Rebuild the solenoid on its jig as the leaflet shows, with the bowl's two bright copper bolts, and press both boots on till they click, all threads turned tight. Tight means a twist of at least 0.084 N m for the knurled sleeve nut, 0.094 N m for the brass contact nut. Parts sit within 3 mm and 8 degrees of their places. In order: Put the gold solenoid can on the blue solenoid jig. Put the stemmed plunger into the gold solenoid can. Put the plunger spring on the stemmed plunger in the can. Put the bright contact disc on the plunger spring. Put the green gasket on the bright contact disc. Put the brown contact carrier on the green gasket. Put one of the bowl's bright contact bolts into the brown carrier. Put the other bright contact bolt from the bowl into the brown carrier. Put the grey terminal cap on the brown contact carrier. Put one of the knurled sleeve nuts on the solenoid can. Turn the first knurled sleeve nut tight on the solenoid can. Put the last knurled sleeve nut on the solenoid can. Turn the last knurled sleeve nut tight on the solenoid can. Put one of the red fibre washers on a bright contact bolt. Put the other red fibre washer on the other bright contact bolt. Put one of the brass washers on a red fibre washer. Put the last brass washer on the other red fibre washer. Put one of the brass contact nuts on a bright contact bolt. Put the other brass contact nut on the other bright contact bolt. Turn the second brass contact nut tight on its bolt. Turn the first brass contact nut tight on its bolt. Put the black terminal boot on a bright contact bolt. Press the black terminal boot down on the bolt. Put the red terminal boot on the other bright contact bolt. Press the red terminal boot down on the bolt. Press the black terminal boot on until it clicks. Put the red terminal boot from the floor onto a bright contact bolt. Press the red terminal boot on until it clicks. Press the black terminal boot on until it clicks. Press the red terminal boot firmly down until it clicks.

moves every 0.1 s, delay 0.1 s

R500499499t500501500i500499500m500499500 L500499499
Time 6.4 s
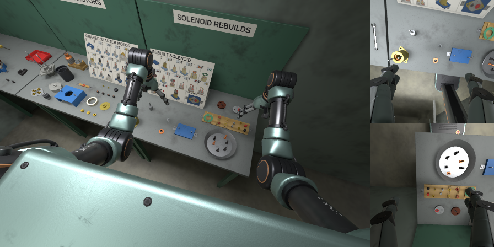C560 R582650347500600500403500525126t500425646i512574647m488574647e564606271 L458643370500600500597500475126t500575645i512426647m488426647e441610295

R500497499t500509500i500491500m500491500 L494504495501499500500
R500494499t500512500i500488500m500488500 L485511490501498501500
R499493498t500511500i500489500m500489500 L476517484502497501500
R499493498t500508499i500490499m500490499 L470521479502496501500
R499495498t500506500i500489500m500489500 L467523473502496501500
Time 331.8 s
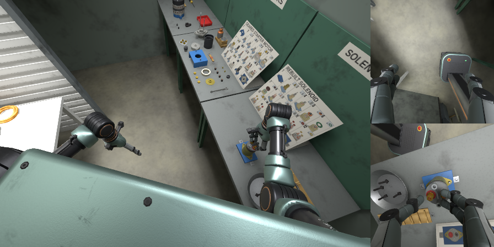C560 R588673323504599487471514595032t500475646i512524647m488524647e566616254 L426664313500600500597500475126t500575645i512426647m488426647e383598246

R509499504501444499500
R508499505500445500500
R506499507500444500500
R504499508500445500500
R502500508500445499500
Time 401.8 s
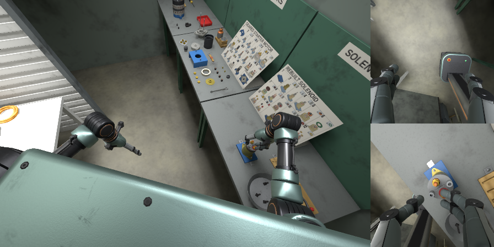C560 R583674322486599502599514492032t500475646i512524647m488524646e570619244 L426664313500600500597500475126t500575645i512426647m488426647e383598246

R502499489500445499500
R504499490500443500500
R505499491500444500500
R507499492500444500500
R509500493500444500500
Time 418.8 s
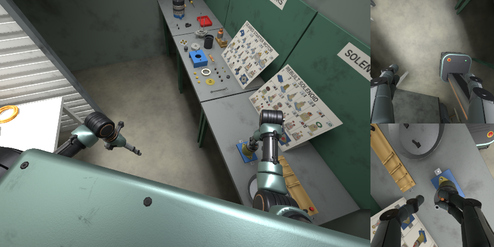C559 R594675321522597490407524527027t500475646i512519646m488519645e563618251 L427664313500600500597500475126t500575645i512426647m488426647e384598247

R500507494499528500500i500510502m500511503
R499506495499528500500i500511503m500511504
R498506495499530500500i500512503m500512504
R498507495499530500500i500513503m500512504
R497507496499531500500m500513504
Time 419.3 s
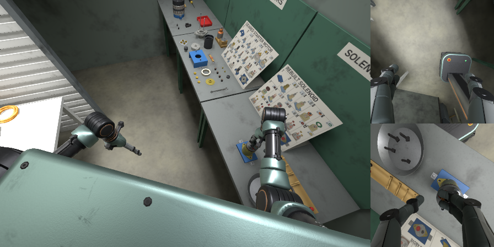C559 R593675319514597480431524568028t500475646i512519646m488521645e566617254 L427664313500600500597500475126t500575645i512426647m488426647e384598247

R497507496499529500500i500514502m500514504
R498507497499519500500i500515502
Ri500516503m500515505
Ri500516503
Ri500517503m500515505
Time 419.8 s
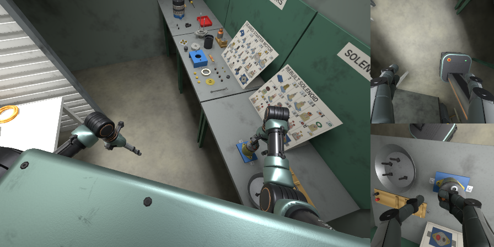C559 R592675318508597478454524586029t500475646i512520646m488522646e567616255 L427664313500600500597500475126t500575645i512426647m488426647e384598247

R500506499m500516505
R500503498i500518502
R501499497i500518502
R500495499i500517501m500515504
R498493502i500515501
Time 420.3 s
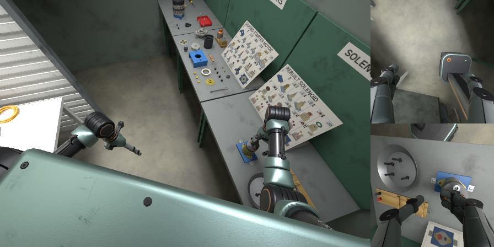C559 R592674316508597477455525586037t500475646i512528647m488530649e567617253 L426664313500600500597500475126t500575645i512426647m488426647e383598247

R495492508m500507501
R494492511i500495500m500495499
R496494506i500488499m500490498
R498497501i500487498m500492498
Rm500492497
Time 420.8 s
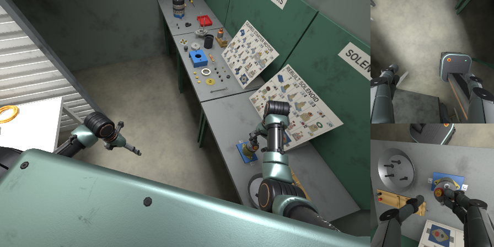C560 R590671320507597476456525586036t500475646i512528647m488528649e566615256 L426664312500600500597500475126t500575645i512426647m488426647e383597246

R501500499i500496499m500495498
R501500499i500498500
hold
hold
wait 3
R501495498t500506500i500495500m500495500
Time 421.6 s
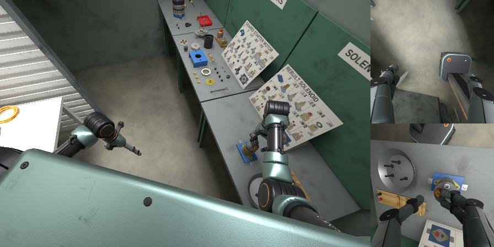C560 R590671320507597476456525586032t500475646i512524647m488524647e566615256 L426664313500600500597500475126t500575645i512426647m488426647e383597246

R504491495
R513497483501499501500i500495500m500495500
R522507470503498502500t500508497i500494498m500495498
R529513460504497503500t500500499i500499500m500499500
R534515455505497503500t500499500
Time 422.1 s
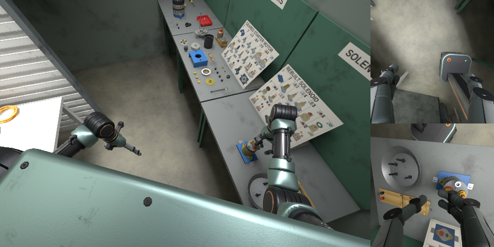C560 R597671311506598479454521586017t500484645i512517646m488518646e574619243 L426664312500600500597500475126t500575645i512426647m488426647e383597246

R535516454505497502500m500501501
R534516454504497502500
R533516456504497502500
R533516456505497502500
R534516455505496502500
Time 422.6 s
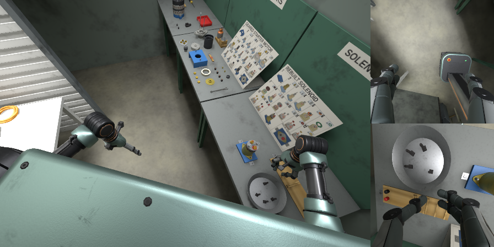C559 R613680289503599487448513585020t500481645i512518647m488519647e590617220 L426664313500600500597500475126t500575645i512426647m488426647e383598247

R534516454505496502500
R533516454505497502500
R533515454505497502500
R533515456505497502500
R530514461504497502500
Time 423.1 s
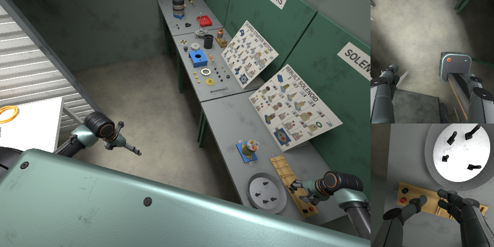C559 R633690262500600497442502581020t500481645i512518647m488518647e611596195 L426664313500600500597500475126t500575645i512426647m488426647e383598247

R523511469504498501500
R518509475503498500500
R510508485
R503507494
R499504498
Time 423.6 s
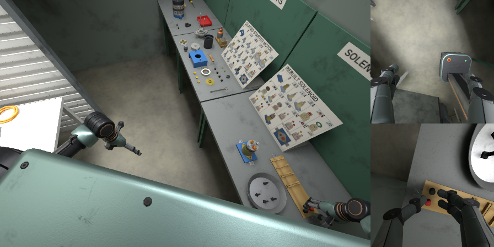C559 R643696249498600502439497579020t500481645i512518647m488518647e613592191 L426664313500600500597500475126t500575645i512426647m488426647e383598247

R499500499500500500500
hold
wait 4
R499499500
hold
hold
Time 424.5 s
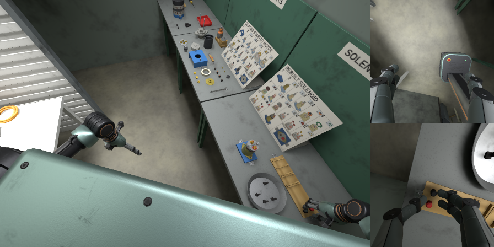C559 R643696249498600502439497579020t500481645i512518647m488518647e613592191 L426664313500600500597500475126t500575645i512426647m488426647e383598247

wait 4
R500505500
R500511500
R499513501
R499513500
R500510500
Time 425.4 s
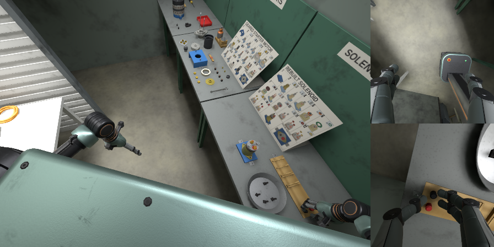C559 R643701250498600502439497579020t500481645i512518647m488518647e610597194 L426664313500600500597500475126t500575645i512426647m488426647e383598247

R500507499
hold
hold
hold
Rt500503500i500496500m500496500
Rt500504500i500495500m500495500
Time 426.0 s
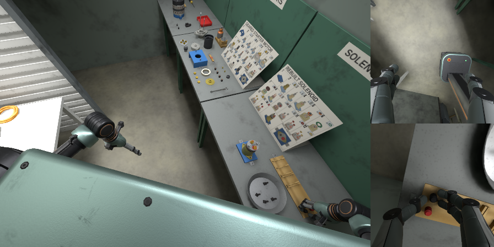C559 R643704250498600502439497579020t500482645i512518647m488518647e609598195 L426664313500600500597500475126t500575645i512426647m488426647e383598247

Ri500495500m500495500
Rt500504500i500495500m500495500
R499500500t500504500i500495500m500495500
Rt500504500i500495500m500495500
Rt500499500i500497500m500494500
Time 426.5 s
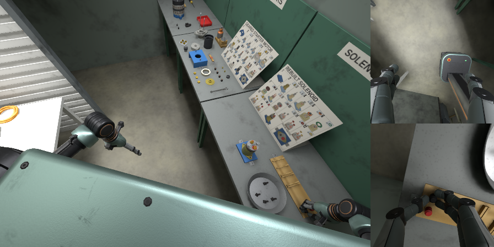C559 R643703250498600502439497579009t500486645i512511647m488512647e609598195 L426664313500600500597500475126t500575645i512426647m488426647e383598247

Rt500503499i500498499m500498499
Rt500506498i500496498m500497498
Ri500497498
Ri500496498m500496498
hold
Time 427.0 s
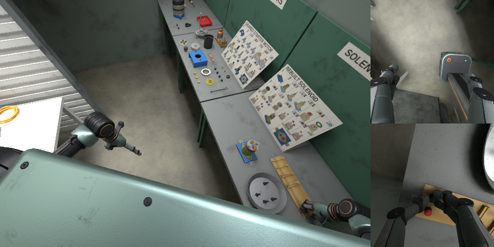C559 R643703250498600502439497579007t500487645i512510646m488511647e609598195 L426664313500600500597500475126t500575645i512426647m488426647e383598247

hold
R499495501
R497489503
R489484514501499500500
R480482527501497500500
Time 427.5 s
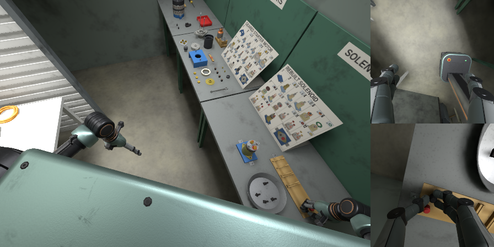C559 R641700252498600503439497579006t500487645i512510646m488510647e610597194 L426664313500600500597500475126t500575645i512426647m488426647e383598247

R473481537500496500500
R470480543500496500500
R468479544500496500500
R468479543500495500500
R469479543500495500500
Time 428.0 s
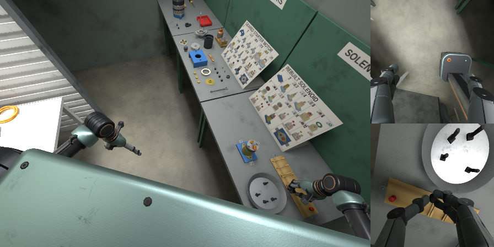C560 R625689275498600502432497574006t500487645i512510646m488510647e603605201 L426664313500600500597500475126t500575645i512426647m488426647e383598247

R469479543500496500500
R469479542500496501500
R468479543500495501500
R469479543500495500500
R469479543500496500500
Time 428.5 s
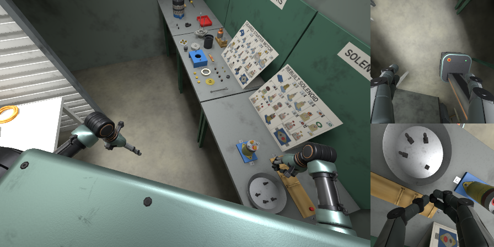C560 R608678299497600502426497567006t500487645i512510646m488510647e589617221 L426664313500600500597500475126t500575645i512426647m488426647e383598247

R468478543500496500500
R469479542500496500500
R471480540500496500500
R472481538500496500500
R476484532501496500500
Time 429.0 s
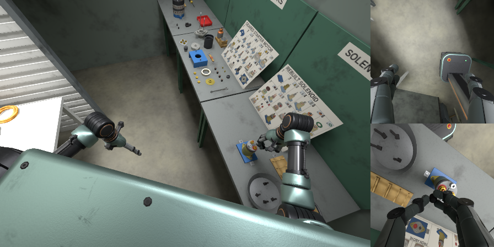C560 R592667322497600501421497562006t500487645i512510646m488510647e573619245 L426664313500600500597500475126t500575645i512426647m488426647e383598246

R483489523
R490496513501499500500t500506498i500497500
R496502504500499500500
R500503500
hold
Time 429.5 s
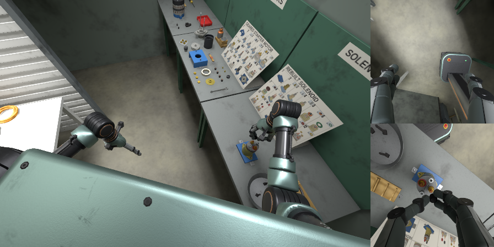C560 R586665329497600502420497559006t500487645i512510647m488511647e568617251 L426664313500600500597500475126t500575645i512426647m488426647e383597246

hold
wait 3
R501499498
Ri500496498
hold
hold
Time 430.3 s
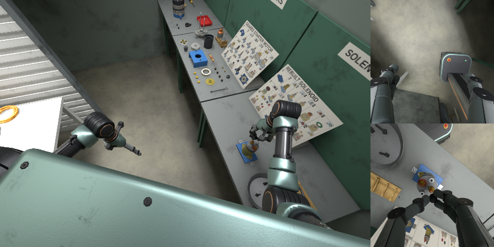C560 R587665329497600502420497559006t500487645i512510647m488511647e568617251 L426664313500600500597500475126t500575645i512426647m488426647e383598246

hold
hold
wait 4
R501505498
R502511498
R502514498499500500500
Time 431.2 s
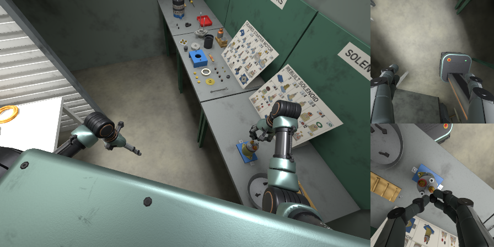C560 R587667328497600502420497559006t500487645i512510647m488511647e569617251 L426664313500600500597500475126t500575645i512426647m488426647e383598246

R501513499
R501510500
R501508499
R500506499
R500505498
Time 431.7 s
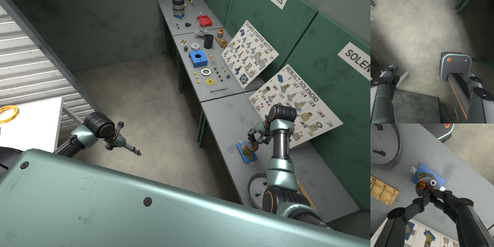C560 R587673328497600501420497559006t500487645i512510647m488511647e568617251 L426664313500600500597500475126t500575645i512426647m488426647e383598246

hold
hold
hold
Rt500503499i500498499m500498499
Rt500499500i500499500m500499500
Rt500498500i500502500m500501500
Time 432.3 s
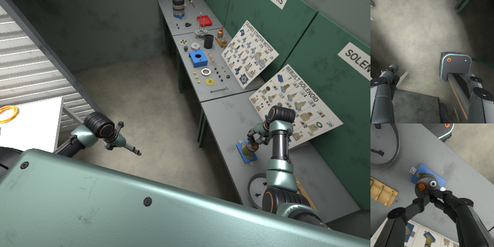C560 R587674328497600501420497559007t500487645i512510647m488511647e568617251 L426664313500600500597500475126t500575645i512426647m488426647e383597246

Rt500497500i500503500m500503500
Rt500496500i500504500m500504500
Ri500504500m500504500
Rt500498500i500503500
Ri500503500m500502500
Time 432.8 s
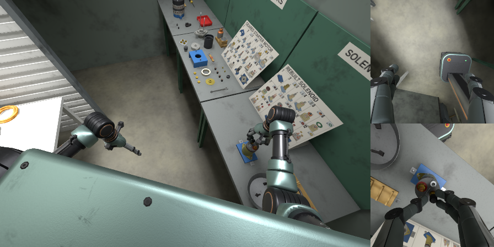C560 R587674328497600501420497559016t500482646i512515647m488516647e568617251 L426664313500600500597500475126t500575645i512426647m488426647e383598246

hold
hold
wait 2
R500494499
R500488500
R497487502501500502500
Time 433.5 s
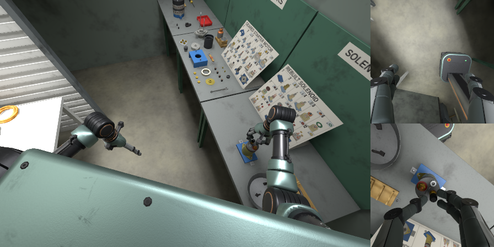C560 R587672328497600501420497559018t500482646i512517647m488517647e568617251 L426664313500600500597500475126t500575645i512426647m488426647e383598246

R493489505503500503500
R492495506504500504500
R492501505503500504500
R496505502
R498506501
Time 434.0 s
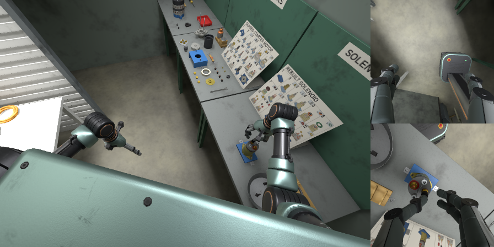C560 R584671331492600505420490559017t500482645i512517647m488517647e568617252 L426664313500600500597500475126t500575645i512426647m488426647e383598246

R500506499501500500500
R500509499
R500511499
R499513500t500497502
R499514500
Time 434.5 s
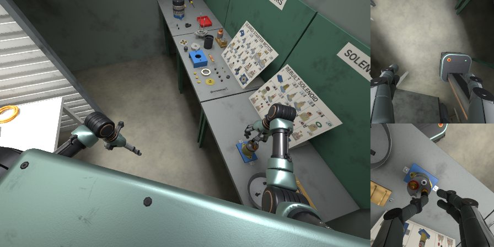C559 R584672333493600506420491559015t500484644i512517647m488517647e568617253 L426664313500600500597500475126t500575645i512426647m488426647e384598248

R498516500t500496503
Rt500495504
Rt500494504
hold
R498516501t500493505
Rt500492505
R498515501t500491505
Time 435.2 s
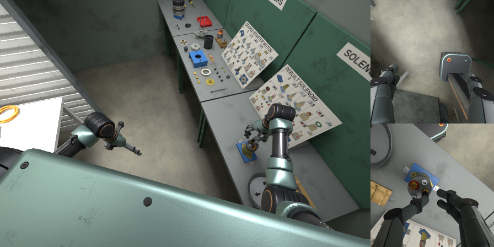C559 R585672333494600506420491559015t500485643i512517647m488517647e569617254 L427664313500600501597500475126t500575645i512426647m488426647e384598248

R498512501t500491505
R499508500t500491505
R499503500t500491504
R500497499
R501495498
